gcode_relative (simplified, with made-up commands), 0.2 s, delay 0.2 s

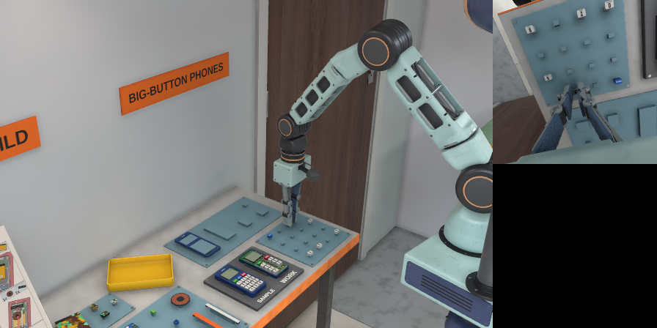R 509 92 31, 0 0 -100, -18 98 0, 12. Base. Camera -467 1121 898, 67 -59 -44, -66 -75 0

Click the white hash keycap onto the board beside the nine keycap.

G91 G1 X-9.6 Y10.7 Z13.5 A0.0 B0.0 C0.0 S0.1
